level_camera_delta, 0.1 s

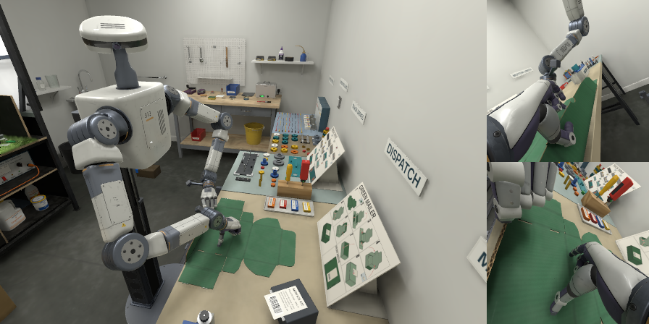R -56 801 777, 3 100 2, 66 -4 75, 76, tips 15 -18 120, 16 103 124, 6 44 75, -10 40 66, -22 39 60. L -169 746 853, 8 77 -63, -10 63 77, 30, tips 10 -16 107, 16 -78 107, 6 -44 74, -10 -40 66, -21 -39 60. Base. Camera 812, 0 47 88, 100 -1 0

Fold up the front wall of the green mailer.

R495513496497500503485t500501501i502488503m500500500r500499500l500500500 L472508531502509500501t500502500i500500500m500500501r500500500l501500499 B500500500
